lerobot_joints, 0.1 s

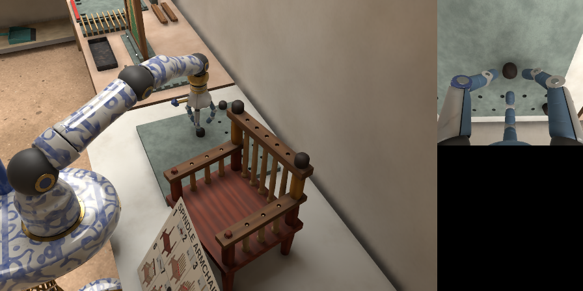R joints -26 71 19 46 -19 65 -19, 588 353 86, -1 1 -100, 50 86 0, 48, tips 0 -32 147, 28 16 147, -28 16 146. Torso joints 590. Base. Camera 228 -773 1064, 26 68 -68, 93 -37 -1
{"j1.pos": -26.4, "j2.pos": 71.4, "j3.pos": 18.8, "j4.pos": 46.2, "j5.pos": -19.3, "j6.pos": 64.7, "j7.pos": -18.7, "grip.pos": 34, "thumb_x.pos": 0.0, "thumb_y.pos": -31.8, "thumb_z.pos": 146.6, "index_x.pos": 27.5, "index_y.pos": 16.0, "index_z.pos": 146.9, "middle_x.pos": -27.8, "middle_y.pos": 16.0, "middle_z.pos": 146.2, "t1.pos": 589.5, "forward.pos": 0.0, "left.pos": 0.0, "turn_left.pos": 0.0}

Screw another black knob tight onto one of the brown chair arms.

{"j1.pos": -26.5, "j2.pos": 71.8, "j3.pos": 18.8, "j4.pos": 46.0, "j5.pos": -19.3, "j6.pos": 64.6, "j7.pos": -18.7, "grip.pos": 33, "thumb_x.pos": 0.0, "thumb_y.pos": -31.2, "thumb_z.pos": 146.6, "index_x.pos": 27.4, "index_y.pos": 16.0, "index_z.pos": 147.0, "middle_x.pos": -27.8, "middle_y.pos": 16.1, "middle_z.pos": 146.1, "t1.pos": 589.5, "forward.pos": 0.0, "left.pos": 0.1, "turn_left.pos": 0.0}
